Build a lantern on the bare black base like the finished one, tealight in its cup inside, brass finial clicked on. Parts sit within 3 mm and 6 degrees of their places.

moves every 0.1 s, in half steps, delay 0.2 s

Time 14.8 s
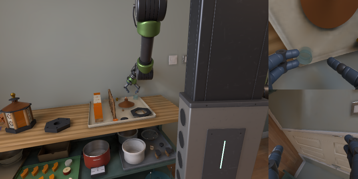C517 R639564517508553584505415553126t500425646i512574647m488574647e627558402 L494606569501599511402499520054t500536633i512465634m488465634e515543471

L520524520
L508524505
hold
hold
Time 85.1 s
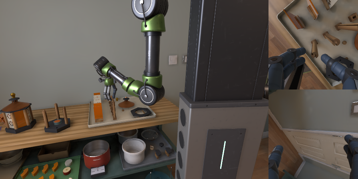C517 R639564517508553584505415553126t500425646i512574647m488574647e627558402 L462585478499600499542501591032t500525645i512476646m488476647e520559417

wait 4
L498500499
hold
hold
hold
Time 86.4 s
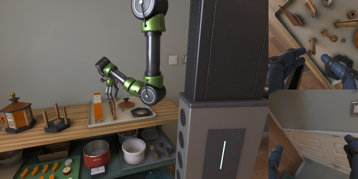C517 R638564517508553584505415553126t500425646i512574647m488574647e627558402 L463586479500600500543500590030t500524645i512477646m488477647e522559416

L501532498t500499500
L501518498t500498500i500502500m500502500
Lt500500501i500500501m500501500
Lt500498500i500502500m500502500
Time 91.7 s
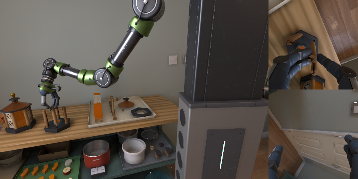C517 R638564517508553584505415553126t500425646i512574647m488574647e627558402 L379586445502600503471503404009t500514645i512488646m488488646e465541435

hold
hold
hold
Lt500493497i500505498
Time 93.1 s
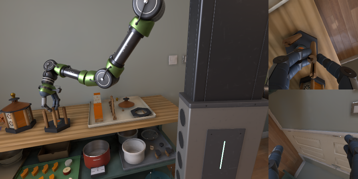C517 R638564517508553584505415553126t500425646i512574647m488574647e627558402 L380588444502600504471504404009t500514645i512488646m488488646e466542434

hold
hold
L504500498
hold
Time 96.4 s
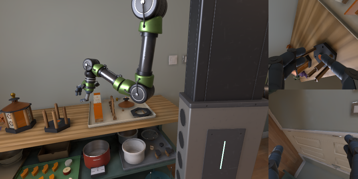C517 R638564517508553584505415553126t500425646i512574647m488574647e627558402 L414580474436569535553572456032t500525646i512476647m488476647e511559422

L612500596552416400500
L601502591524418396500
L590502586497418398500
L581502581475420403500
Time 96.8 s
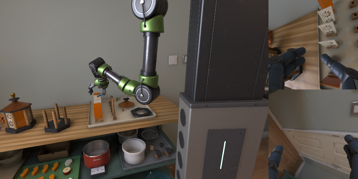C517 R639564517508553584505415553126t500425646i512574647m488574647e627558402 L434581490449576540586547520032t500525646i512476647m488476647e515559420

L572504570460426417500
L564508560457434434500
L550514544466448457500
L537518531482462476500
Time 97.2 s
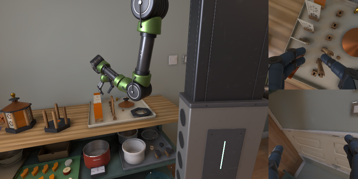C517 R638564517508553584505415553126t500425646i512574647m488574647e627558402 L448582502483597517582504557032t500525646i512476647m488476647e504558430

L524514515492478490500
L513508506
L504502500
hold
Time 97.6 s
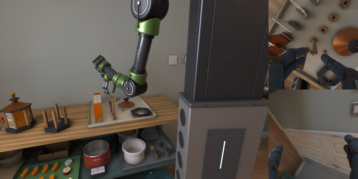C517 R638564517508553584505415553126t500425646i512574647m488574647e627558402 L455585508500600500566500575032t500525646i512476647m488476647e501556436

hold
hold
hold
hold
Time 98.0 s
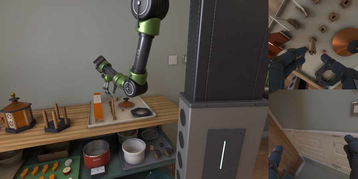C517 R638564517508553584505415553126t500425646i512574647m488574647e627558402 L455585508500600499565500576032t500525646i512476647m488476647e501556436

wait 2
L501516498t500498499i500502499m500502499
L503534499t500494498i500504499m500504499
L504548498t500496500i500504500m500504500
L504548498t500499500i500501500m500501500
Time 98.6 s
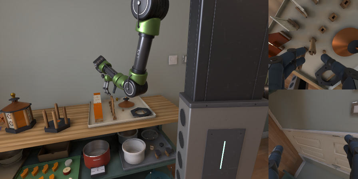C517 R638564517508553584505415553126t500425646i512574647m488574647e627558402 L455586509500600500565500576031t500525646i512476647m488476647e501556436

L502534497t500496499i500503499m500504499
Lt500499500i500501500m500501500
L501504498t500497499i500503499m500503499
Lt500499501i500501501m500502501
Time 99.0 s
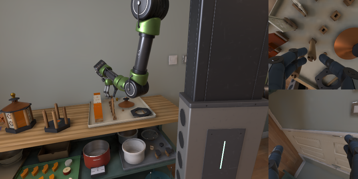C517 R638564517508553584505415553126t500425646i512574647m488574647e627558402 L456593509500600499565500576024t500520645i512479646m488480646e502557435

Lt500497501i500503501m500504501
Lt500497501i500503501
Lt500496500i500505500m500505500
Lt500496500i500506500m500505500
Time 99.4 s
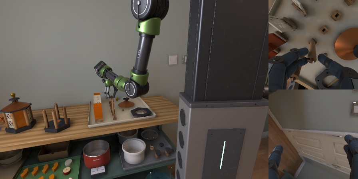C517 R638564517508553584505415553126t500425646i512574647m488574647e627558402 L456594509500600500565500576019t500518645i512481647m488482647e503557435

Lt500497499i500502499m500503499
Lt500494498i500504498m500504498
Lt500491496i500506497m500506497
L501496498
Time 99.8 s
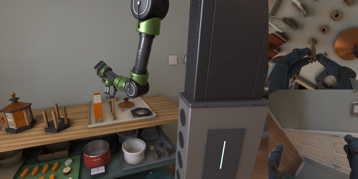C517 R638564517508553584505415553126t500425646i512574647m488574647e627558402 L456594509500600500565500576012t500515646i512486647m488486647e503557435

L501482498i500506498m500506498
L501466498
L501452498
L501448498
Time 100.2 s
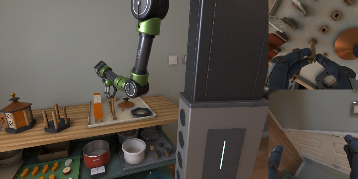C517 R638564517508553584505415553126t500425646i512574647m488574647e627558402 L456593509500600500565500576009t500513645i512486646m488487646e502557435

L501462498
hold
hold
hold
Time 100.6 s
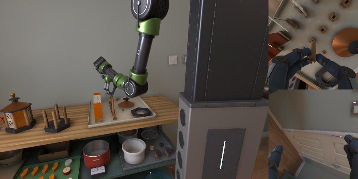C517 R638564517508553584505415553126t500425646i512574647m488574647e627558402 L456586509500600500565500576009t500513644i512486646m488487646e501556436

hold
L499478497
L498454496502498501500
L486422496503496502500
L467402496507492504500
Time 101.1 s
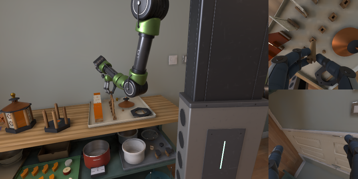C517 R638564517508553584505415553126t500425646i512574647m488574647e627558402 L456585509500600500565500576009t500513644i512486646m488487646e501556436

L431400493508484505500
L392416490506474506500
L361450487502468501500
L343482485498464499500
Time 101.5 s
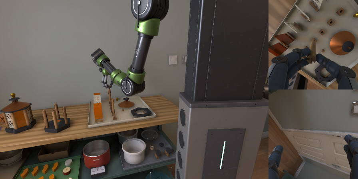C517 R638564517508553584505415553126t500425646i512574647m488574647e627558402 L451572508498600503562499579009t500513644i512486646m488487646e497554439

L335506482496460495500
L335516479493458496500
L334520474495458497500
L336522471495456497500
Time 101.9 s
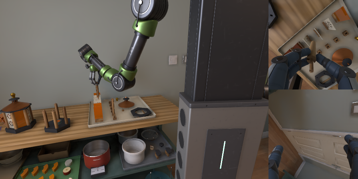C517 R638564517508553584505415553126t500425646i512574647m488574647e627558402 L428567507498600502546499589009t500513644i512486646m488487646e483549444

L337524462497456498500
L340526457497454501500
L342528446497452501500
L346530439498450503500
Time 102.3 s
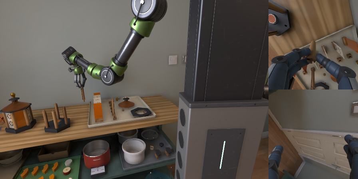C517 R638564517508553584505415553126t500425646i512574647m488574647e627558402 L401570503502600499524501597009t500513644i512486646m488487646e468540446

L352532426496448502500
L360534415498446503500
L373536397496444502500
L391538385498444503500
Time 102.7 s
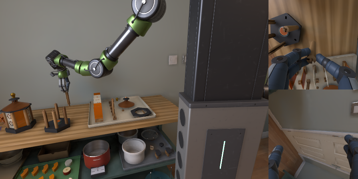C517 R638564517508553584505415553126t500425646i512574647m488574647e627558402 L376575494503600498497502600009t500513644i512486646m488487646e454529445

L430542376498454503500
L466544378498468503500
L499540397499482502500
L515530422499490502500
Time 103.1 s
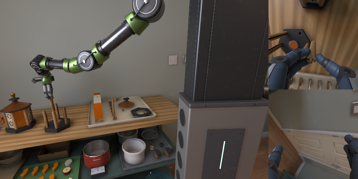C517 R638564517508553584505415553126t500425646i512574647m488574647e627558402 L357581478503600497468504595009t500513644i512486646m488487646e445520439

L516516453
L511506476
hold
hold
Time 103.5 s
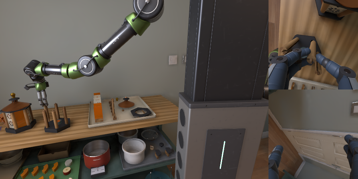C517 R638564517508553584505415553126t500425646i512574647m488574647e627558402 L357587464503600497460504592009t500513644i512486646m488487646e448526432

hold
hold
L504500498
L506502499
L506504499
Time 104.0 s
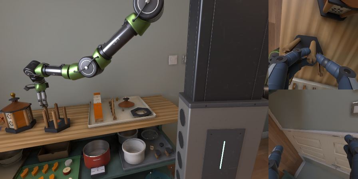C517 R638564517508553584505415553126t500425646i512574647m488574647e627558402 L358587463502600497460504592009t500513644i512486646m488487646e448527432

L503506499
L503510499t500494498m500507497
L501512498
hold
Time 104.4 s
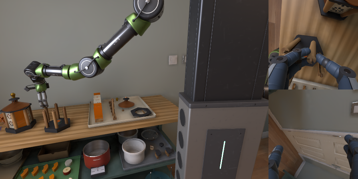C517 R638564517508553584505415553126t500425646i512574647m488574647e627558402 L358588463502600496460504592009t500513644i512486646m488487646e449527432

L502504497t500495498i500505498m500506498
Lt500496499i500504499m500505499
hold
hold
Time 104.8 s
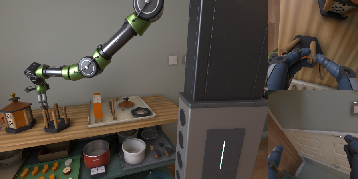C517 R638564517508553584505415553126t500425646i512574647m488574647e627558402 L358590463502600496460504592009t500513645i512486646m488487646e448527432

hold
L503504499
L503510499t500496499i500503499m500503499
L503514499t500499500i500501500m500501500
L504514498t500501500i500499500m500499500
L502510497t500502500i500498500m500498500
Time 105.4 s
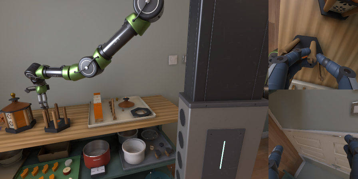C517 R638564517508553584505415553126t500425646i512574647m488574647e627558402 L358591463502600497460504592010t500514645i512486646m488487647e448527432

Lt500503500i500497500m500497500
Lt500504500i500496500m500496500
Lt500507500i500493500m500492500
Lt500506500
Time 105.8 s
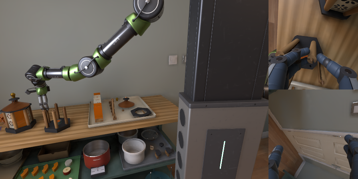C517 R638564517508553584505415553126t500425646i512574647m488574647e627558402 L358593463502600496460504592014t500516645i512484647m488485647e448526432

hold
Lt500502500
L503488499
L503470499
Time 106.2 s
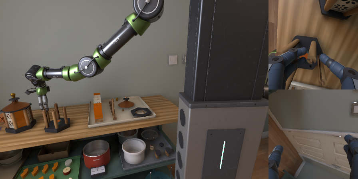C517 R638564517508553584505415553126t500425646i512574647m488574647e627558402 L358593463502600497460504592028t500523646i512478647m488478647e448526432

L515448503t500502500i500499500m500499500
L540428509
L577428521500502500500i500499500
L617442532502502501500
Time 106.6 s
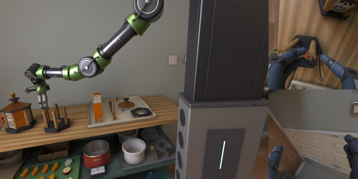C517 R638564517508553584505415553126t500425646i512574647m488574647e627558402 L358590463502600497460504592030t500524646i512477647m488477647e449527432

L648464543
L666482549503504499500
L670494550
L673500549501504498500
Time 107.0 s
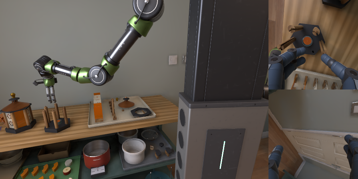C517 R638564517508553584505415553126t500425646i512574647m488574647e627558402 L373580468501600497461503592032t500525646i512476647m488476647e462539432

L671504548
L672504551502504501500
L670504550
L672504551503504499500
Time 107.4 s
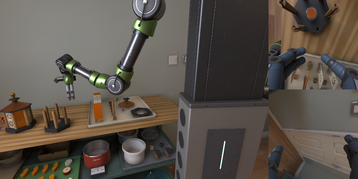C517 R638564517508553584505415553126t500425646i512574647m488574647e627558402 L399580476501600498462502593032t500525646i512476647m488476647e482551432

L671504548
L670506550503504499500
L662508547
L651512542
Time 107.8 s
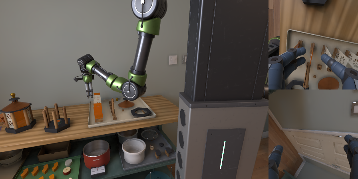C517 R638564517508553584505415553126t500425646i512574647m488574647e627558402 L426581484500600499464501593032t500525646i512476647m488476647e501557428

L626516533
L594522525501502498500
L559520516
L531514508
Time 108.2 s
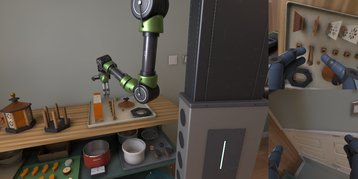C517 R639564517508553584505415553126t500425646i512574647m488574647e627558402 L451583492500600499465501594032t500525646i512476647m488476647e515559421

hold
hold
hold
hold
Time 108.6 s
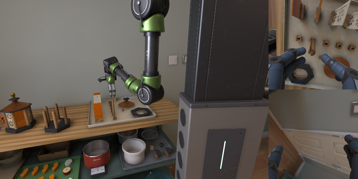C517 R638564517508553584505415553126t500425646i512574647m488574647e627558402 L458585494500600499466501594032t500525646i512476647m488476647e519559418

L501516498t500499500i500501500m500502500
L503534499t500495499i500504499m500504499
L504546498t500496500i500504500m500504500
L504546498t500498499i500502499m500502499
L502532497t500495499i500504499m500505499
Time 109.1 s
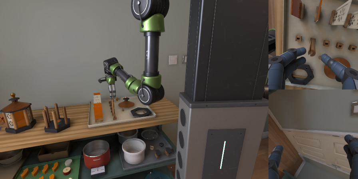C517 R638564517508553584505415553126t500425646i512574647m488574647e627558402 L459588494501600500466501594029t500524645i512477647m488478647e519559417

Lt500499500i500501500m500501500
Lt500497500i500502500m500503500
Lt500499501i500501501
Lt500497501i500503501m500504501
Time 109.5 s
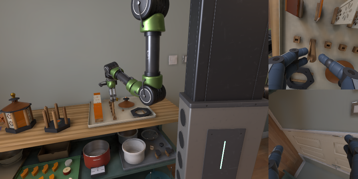C517 R638564517508553584505415553126t500425646i512574647m488574647e627558402 L459594494501600499466501594021t500519645i512481646m488482646e521559416

Lt500496501i500504501m500504501
Lt500495500i500505500m500505500
Lt500499499i500501499m500502499
Lt500496498i500504498m500504498
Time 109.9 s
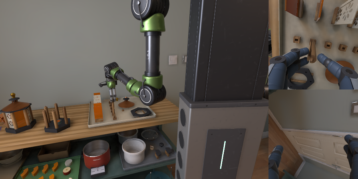C517 R638564517508553584505415553126t500425646i512574647m488574647e627558402 L459594494501600500466501594016t500517646i512483647m488485647e521559416

Lt500493497i500506498m500505498
Lt500491497i500507498m500506498
L501496498
L501482498
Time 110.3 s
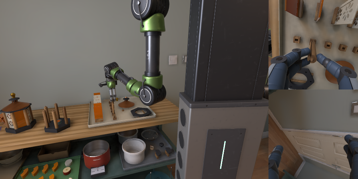C517 R638564517508553584505415553126t500425646i512574647m488574647e627558402 L459594494501600500466501594010t500514645i512486646m488488646e521559416

L501466498
L501454498
L501450498
L501462498
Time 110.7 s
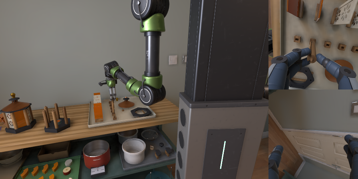C517 R638564517508553584505415553126t500425646i512574647m488574647e627558402 L459591494501600500466501594009t500513645i512486646m488488646e520559416

hold
hold
hold
hold
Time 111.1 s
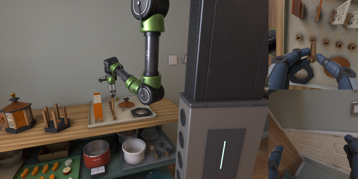C517 R638564517508553584505415553126t500425646i512574647m488574647e627558402 L459586494501600500466501594009t500513645i512486646m488488646e519559417

L499478497
L497454498
L485416497502504501500
L469394497500506500500
L428402497499516502500
